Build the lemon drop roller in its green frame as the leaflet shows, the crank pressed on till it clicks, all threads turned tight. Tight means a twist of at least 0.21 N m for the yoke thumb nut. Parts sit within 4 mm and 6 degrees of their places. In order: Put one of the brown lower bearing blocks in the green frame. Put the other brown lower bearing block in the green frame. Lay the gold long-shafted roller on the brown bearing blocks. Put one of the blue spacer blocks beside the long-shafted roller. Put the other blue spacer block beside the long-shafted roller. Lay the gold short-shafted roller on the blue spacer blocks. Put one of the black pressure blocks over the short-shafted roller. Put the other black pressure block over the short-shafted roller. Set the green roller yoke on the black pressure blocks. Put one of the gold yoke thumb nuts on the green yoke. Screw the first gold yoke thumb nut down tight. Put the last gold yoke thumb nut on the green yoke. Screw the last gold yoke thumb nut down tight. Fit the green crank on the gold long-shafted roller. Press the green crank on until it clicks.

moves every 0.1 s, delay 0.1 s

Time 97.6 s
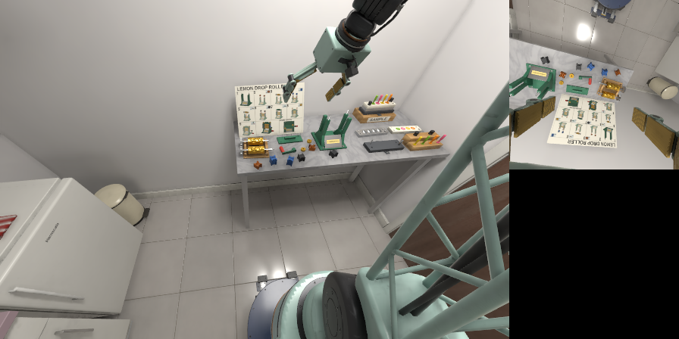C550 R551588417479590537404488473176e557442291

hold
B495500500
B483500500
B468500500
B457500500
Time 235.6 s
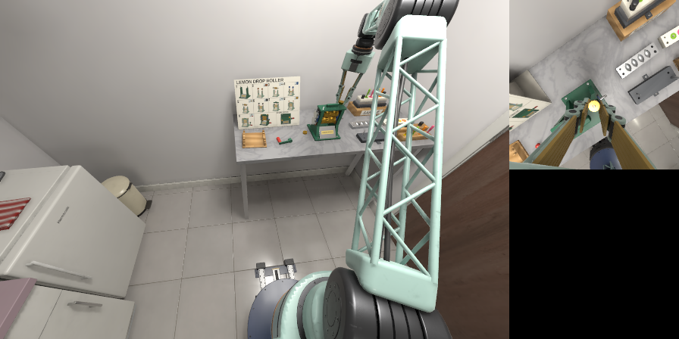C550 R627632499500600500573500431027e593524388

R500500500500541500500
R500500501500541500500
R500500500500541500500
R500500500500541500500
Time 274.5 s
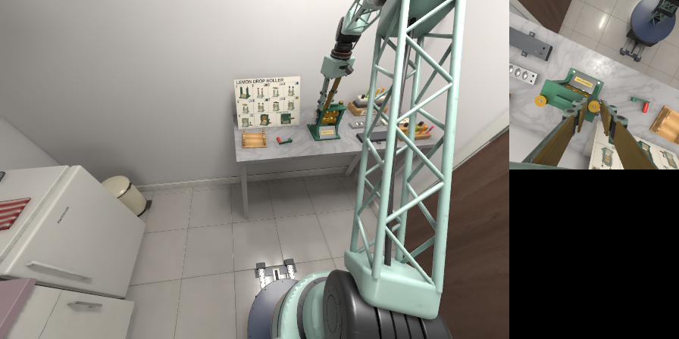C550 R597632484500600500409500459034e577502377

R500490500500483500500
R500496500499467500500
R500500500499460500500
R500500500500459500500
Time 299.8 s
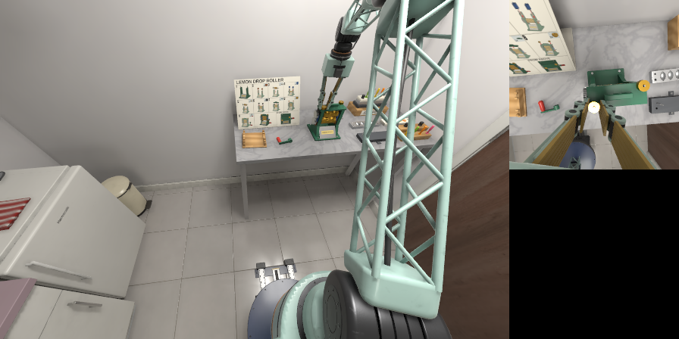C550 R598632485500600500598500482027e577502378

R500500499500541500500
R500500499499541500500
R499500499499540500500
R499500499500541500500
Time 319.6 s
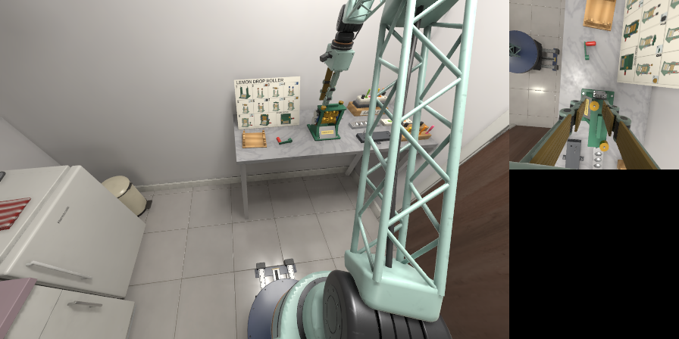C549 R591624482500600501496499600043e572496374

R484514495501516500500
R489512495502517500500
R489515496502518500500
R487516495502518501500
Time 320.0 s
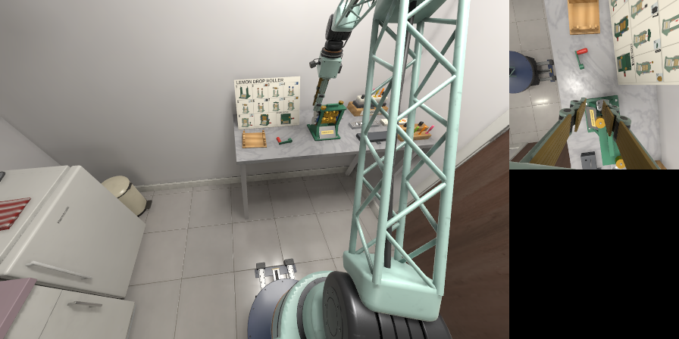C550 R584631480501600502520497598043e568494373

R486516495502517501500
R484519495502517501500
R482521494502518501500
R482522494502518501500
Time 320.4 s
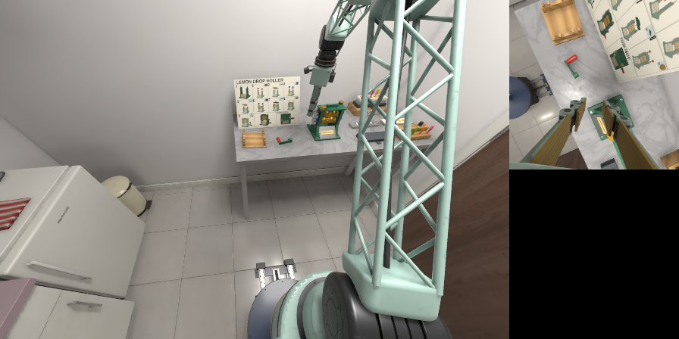C550 R578638478501600505543495590043e566493372

R483522494501517501500
R482522494501517501500
R482522494502517502500
R482523493502517502500
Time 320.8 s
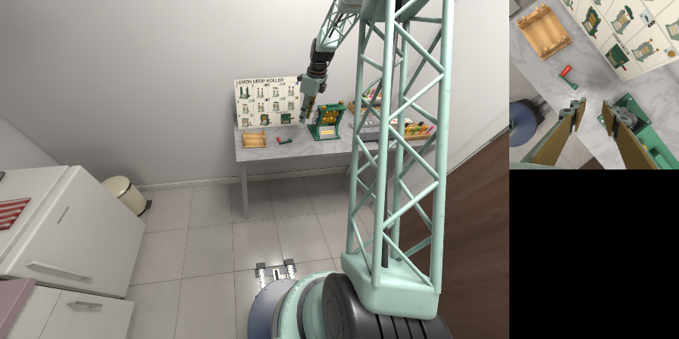C550 R569649475501600507568494573043e561495374

R483523493502517502500
R482523494502517502500
R482522494501517502500
R483522494501517502500
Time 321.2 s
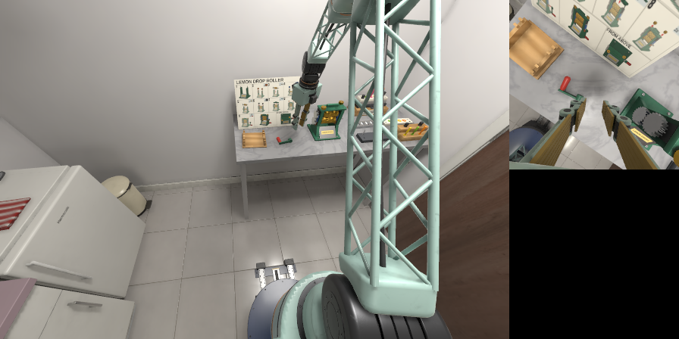C550 R562659472501600510585494553043e557497376

R484520494502516502500
R486516495502513502500
R489513496501510502500
R493510497500507501500
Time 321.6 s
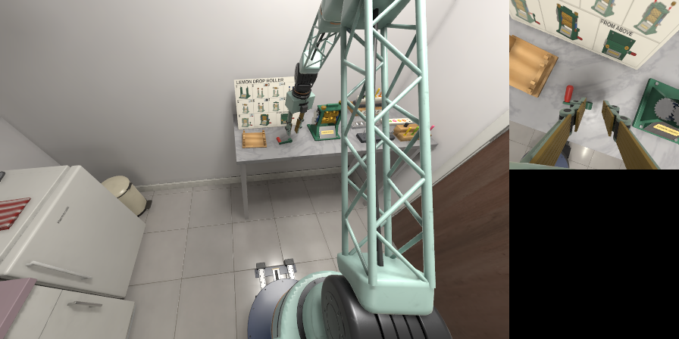C550 R555667470501599512595495532043e553499378

R496506498500504501500
hold
hold
hold
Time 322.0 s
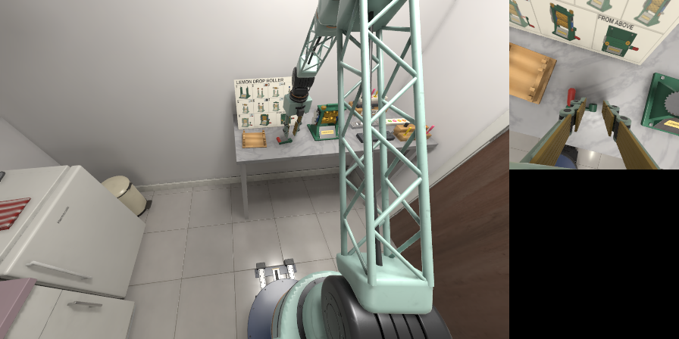C550 R554669469501599512596496527043e553499378

R499505500
R499510500
R499517500
R500520500
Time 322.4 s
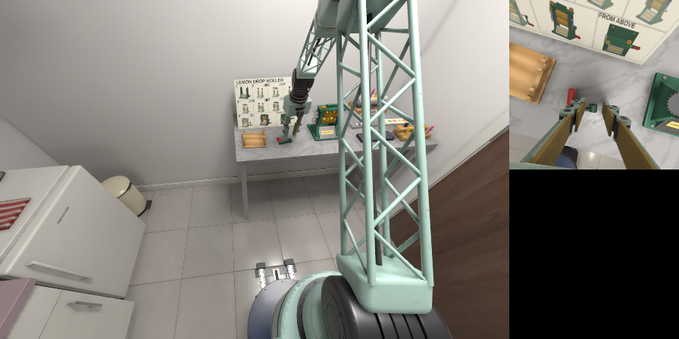C550 R553672469501599512596496527043e553502380

R500518501501500500500
R500512501
R500505500
hold
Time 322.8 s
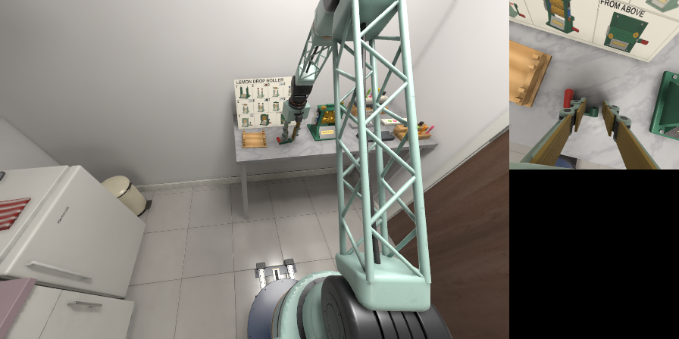C550 R553679469500599512596496527043e553505382

hold
hold
R500500500500500500471
hold
hold
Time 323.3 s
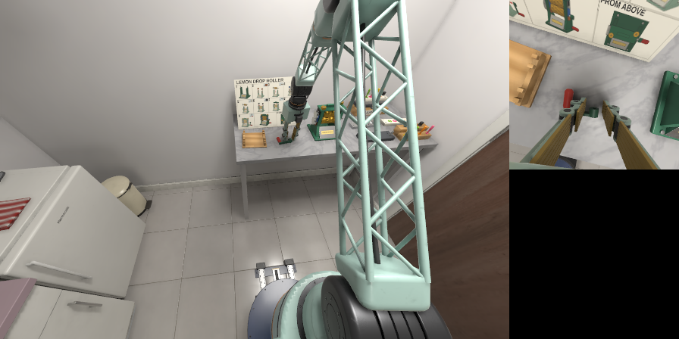C550 R553679469500599512596496527037e553505382

hold
hold
hold
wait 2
R500494500
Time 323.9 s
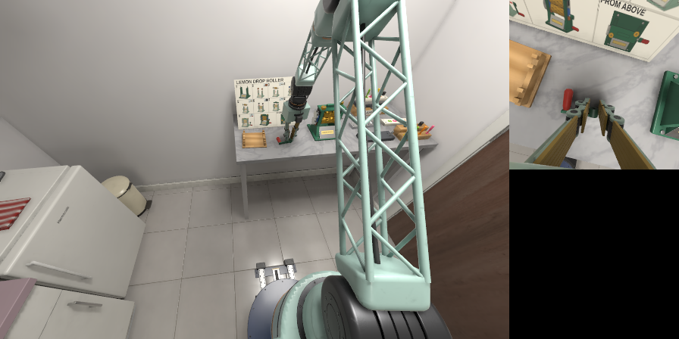C550 R553679469501599512596496527023e553505382

R501487500
R506480498500502502500
R513478497500505504500
R522479495501510507500
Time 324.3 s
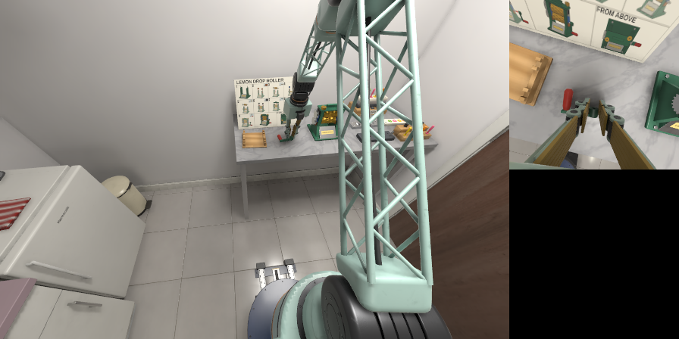C550 R556672468499599513597498524023e555500379

R529480493502514509500
R532481492502516510500
R532479493502515510500
R532480493502515509500
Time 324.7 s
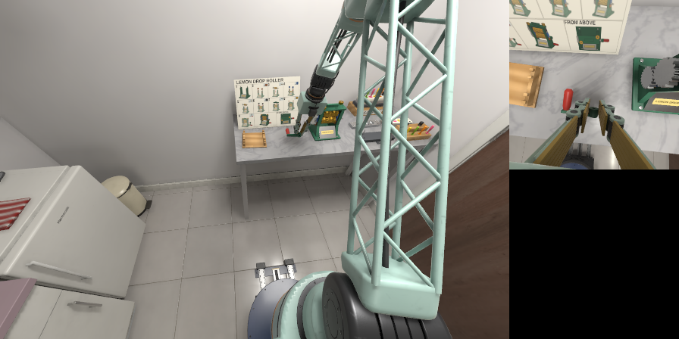C550 R567664466490598517599509505023e565494374

R533480493503516509500
R533480492503516508500
R533480493503516508500
R532479493503515508500
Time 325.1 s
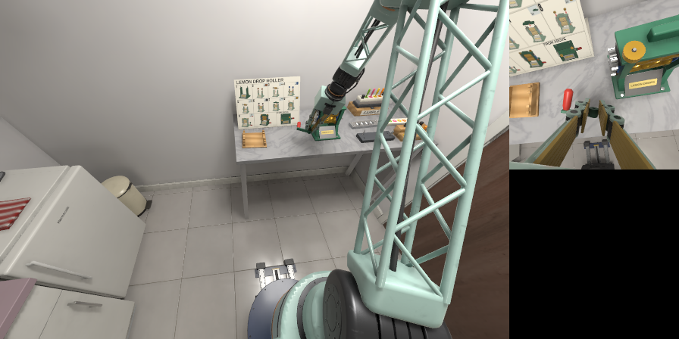C550 R583654463482595526595524479023e580486364

R533480493503515507500
R533479493504516507500
R533480492504516507500
R534479492505516507500
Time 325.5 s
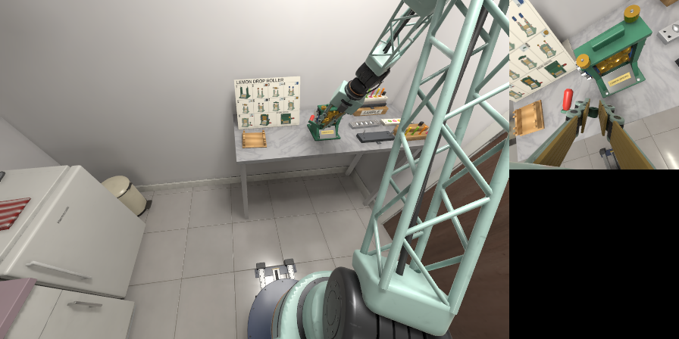C550 R596647460479591535586534461023e587482357

R533479492504516507500
R533480493504516506500
R533481494505516506500
R531484496505516506500
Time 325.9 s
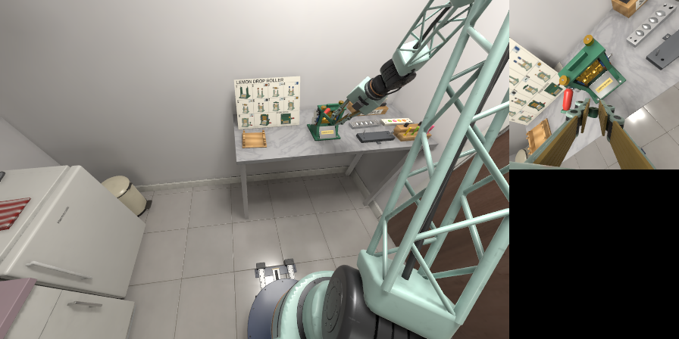C550 R612637457480586548568547443023e596476346

R531488499505516506500
R531492504505516506500
R533496508505516506500
R535503516506516505500
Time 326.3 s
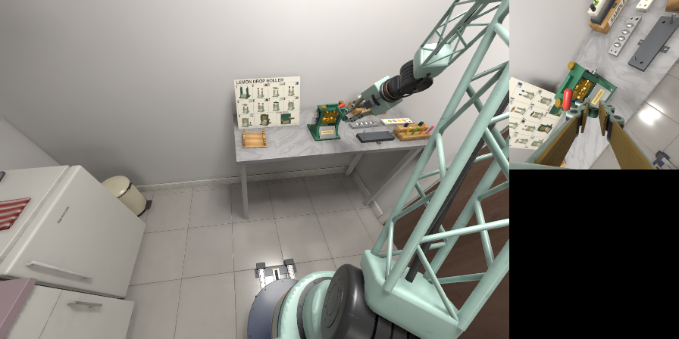C550 R626633458485580558547557433023e602475342

R536510523506516505500
R533518530506516505500
R529524534506516505500
R526527536506516505500
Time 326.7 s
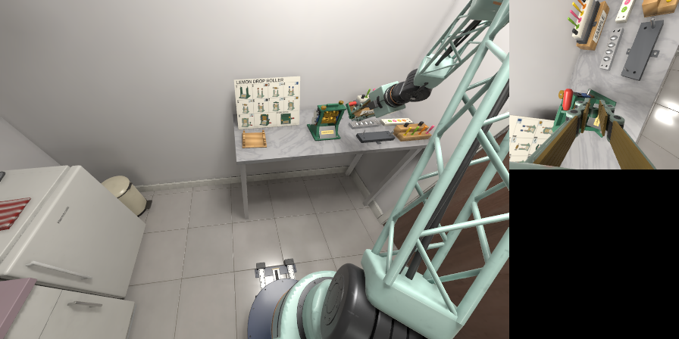C550 R640640470492575565525565428023e610485350

R523527537506515505500
R516527535505511503500
R509527533503506500500
R503524530502503499500
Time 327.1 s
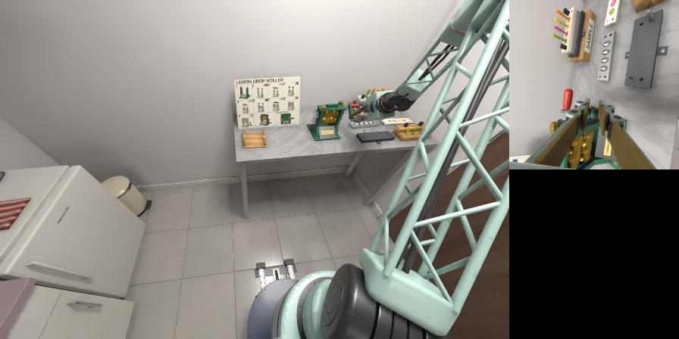C550 R647652485498572570510570429023e614499362

R499520525
R497513517
R497508510
R498502505
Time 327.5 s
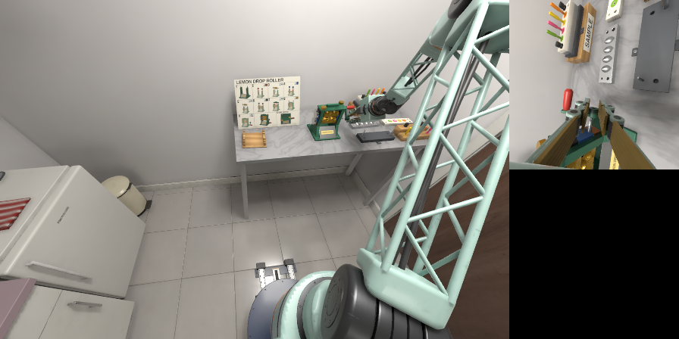C550 R647659493499571571510570429023e614506368

R499501502
hold
hold
hold
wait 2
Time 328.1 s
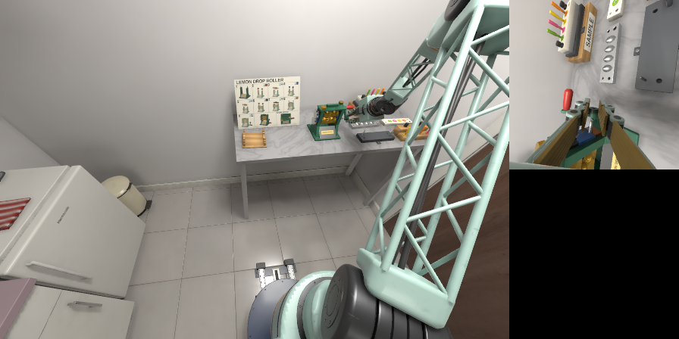C550 R647659493499571571510570430023e614507369

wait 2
R499499499499501500500
R497498499498502499500
R495497499497503498500
R494497500497503498500
R494498500498502498500
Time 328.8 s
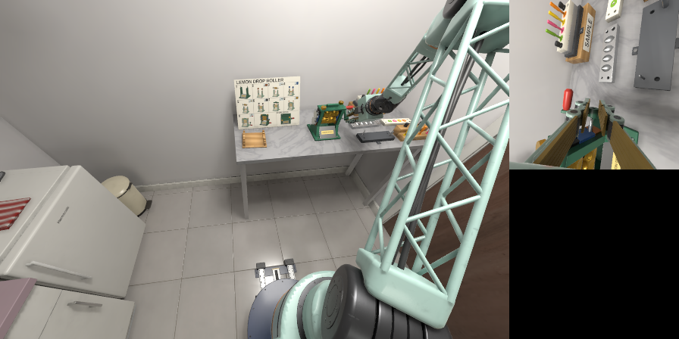C550 R645659493503573568509568427023e610505369

R495499499
R495500499
R494500499
R493500500
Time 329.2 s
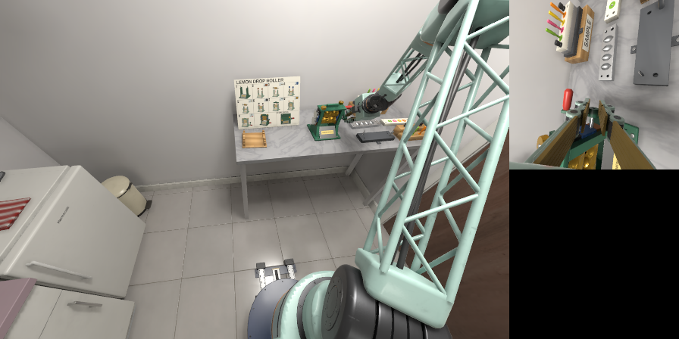C550 R643658493505574568509567426023e608504369

R493500499
hold
hold
hold
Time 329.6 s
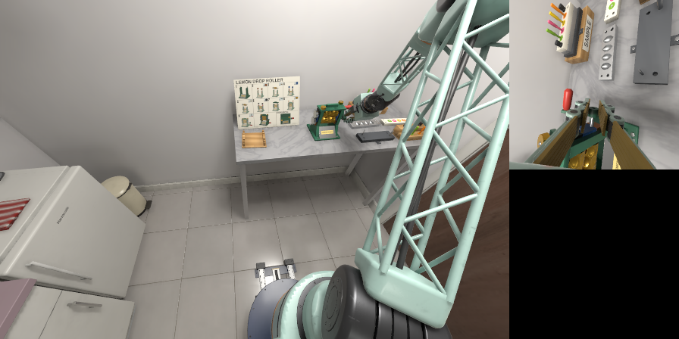C550 R642658493506574567509567426023e607503369

R501501500
R506501501
R510501502
R511500502
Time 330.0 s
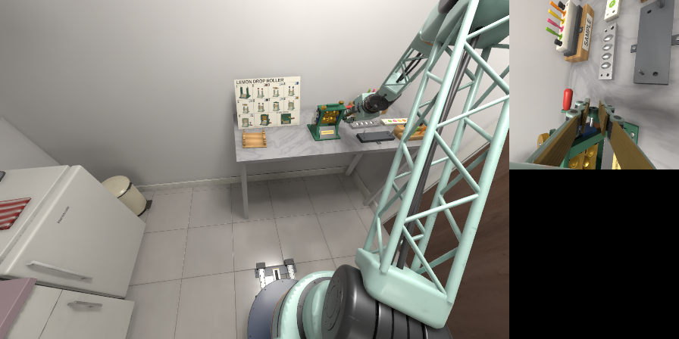C550 R644659493504574567509567426023e609504369

R508499501
hold
R500499500500501500500
hold
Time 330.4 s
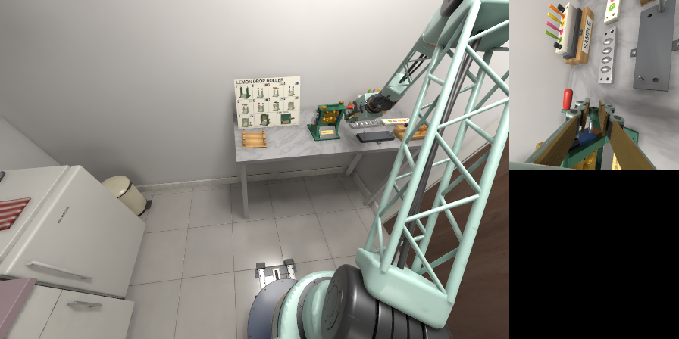C550 R647659493504574567509567426023e610505369

hold
hold
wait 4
R500500500501498502500
R499500501503496504500
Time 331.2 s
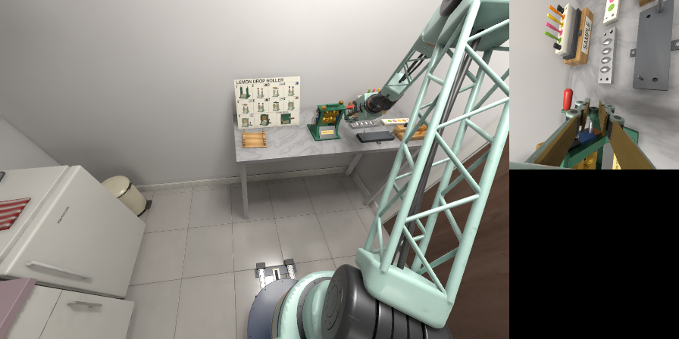C550 R647659493504574567508567426023e611505369

R498502501505494506500
R495502501506493507500
R495502500504495506500
R495501499
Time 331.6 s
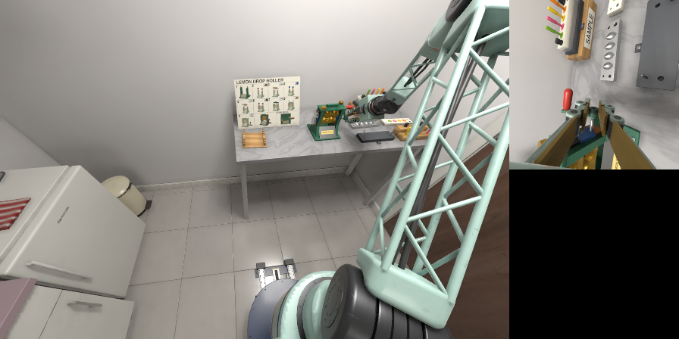C550 R645659494493570571509572431023e616508368

R494500499
R493499499
R493499499
R495500499
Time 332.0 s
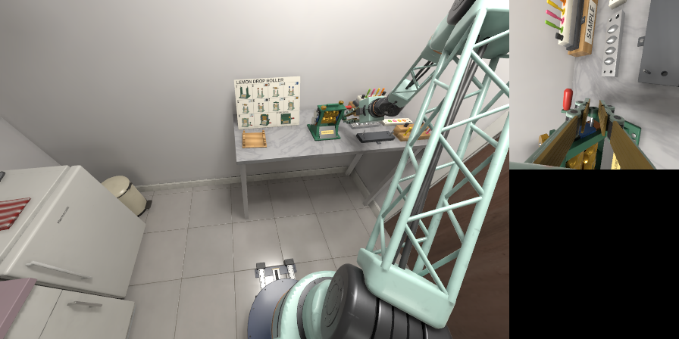C550 R643659493491569572508572431023e615508368

R496500500
hold
hold
R499500499
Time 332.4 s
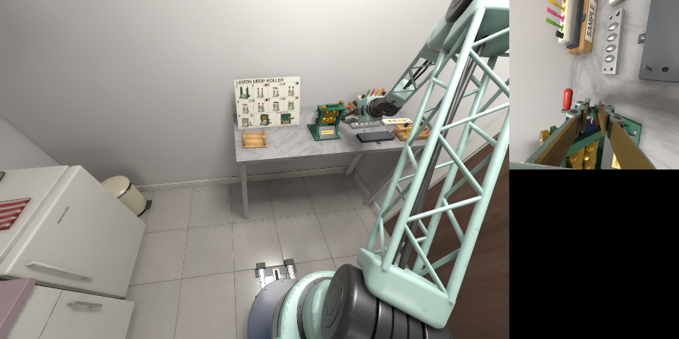C550 R641659493491569572508572431023e615508369

R497500499
R494499499
R492499499
R491500499
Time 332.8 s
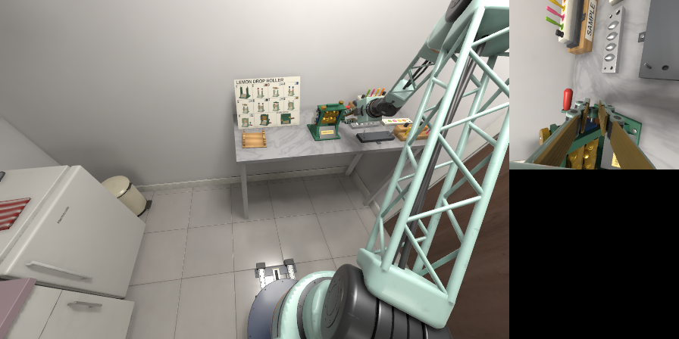C550 R640659493491569572508572431023e614507369

R491500499
hold
hold
R494500499
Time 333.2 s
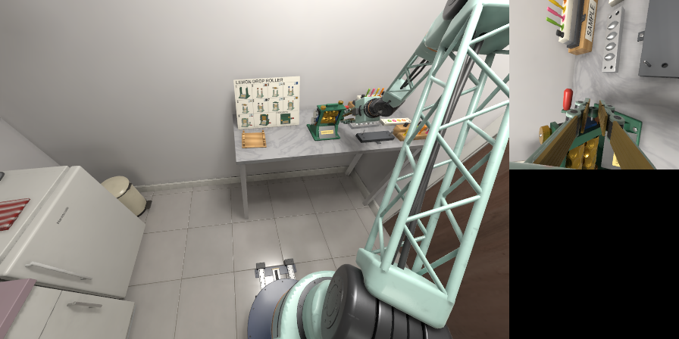C550 R639659493493569572508572431023e612506369

R495500499
R497500500
R500500500
R501500500
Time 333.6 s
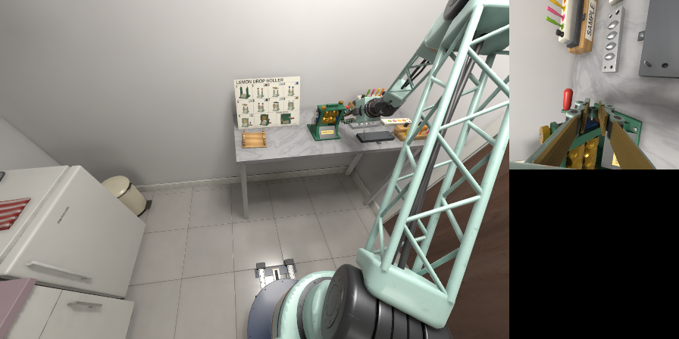C550 R640659493492569571508572431023e613507369

R502499501
hold
hold
hold
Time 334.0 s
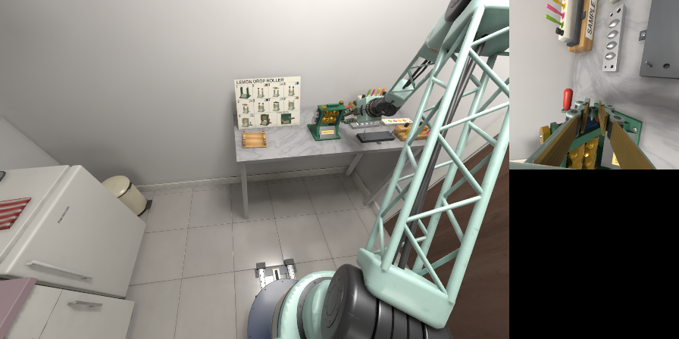C550 R640659493491569571508572431023e614507369

R502500500500500500511
hold
R502500500
R500500500
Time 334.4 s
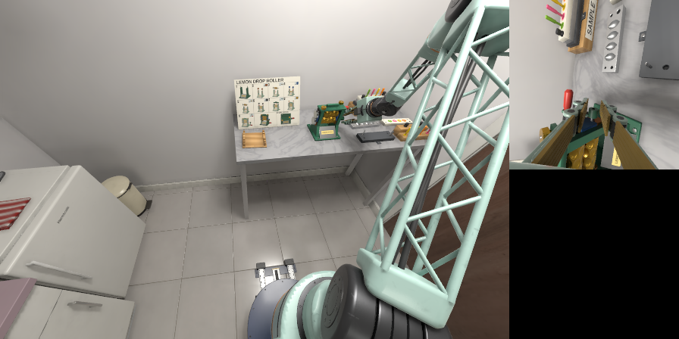C550 R640659493491569571508572431034e614507369

hold
hold
R501495495
R501490490
R501487487
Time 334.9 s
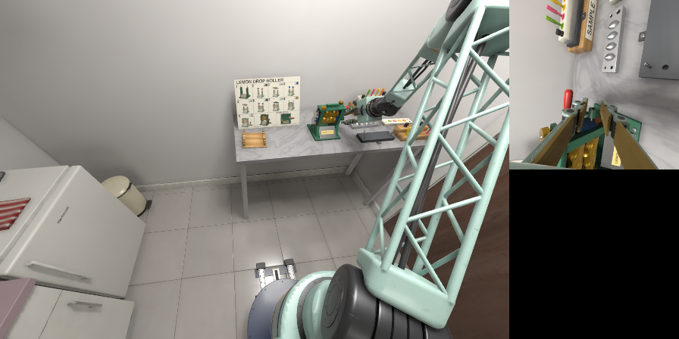C550 R640658491491569572508572431034e614505367

R501489488
R501493493
hold
hold
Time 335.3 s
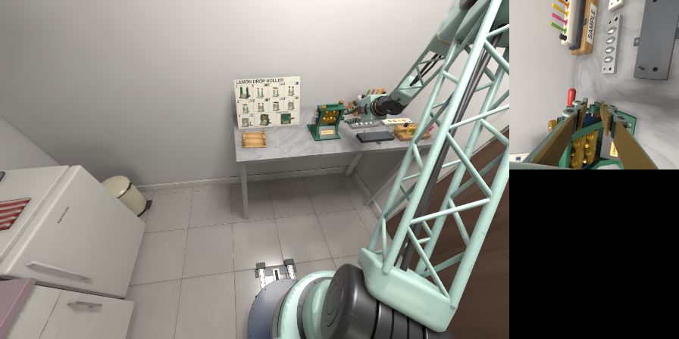C549 R641654488491569572508572431034e614502364

R499500500500500500500
hold
hold
R501496502499500501503
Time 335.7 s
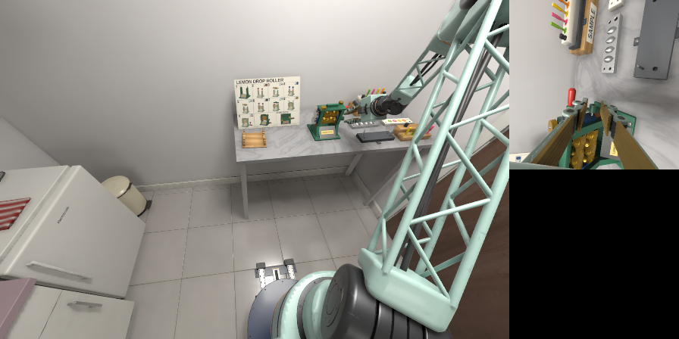C550 R641654487491569572508572431034e614502364

R502489504499499501503
R503481508497499501500
R504475511496499501500
R505473515495499500500
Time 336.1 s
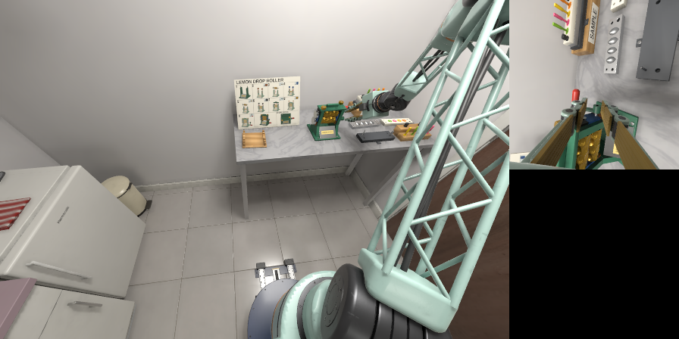C550 R641650489490571570508571430037e613500363

R507475518495499498500
R507488522496500497500
R506503523497501498500
R503513520
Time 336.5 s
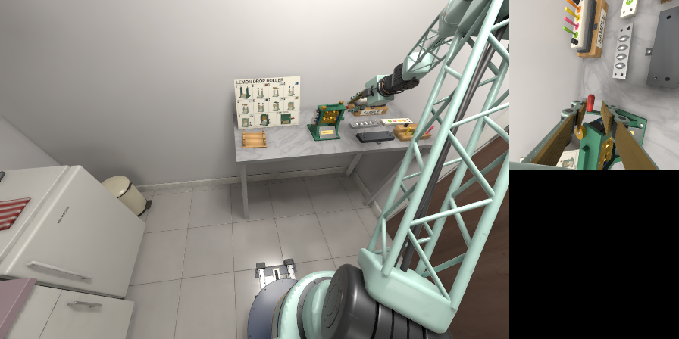C549 R644640498490576564510565424037e611501365

R500514515
R498510511
R499510509
R499506506
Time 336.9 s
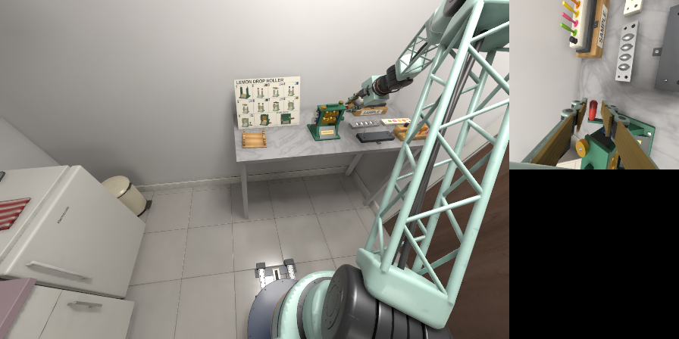C550 R644646504491577563510564424037e611507369

R500503503
hold
hold
hold
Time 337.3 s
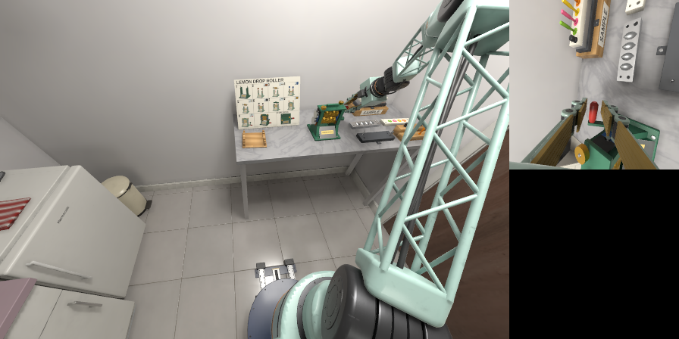C550 R644647506491577564510564424037e611507370

R500500500500500500481
hold
hold
hold
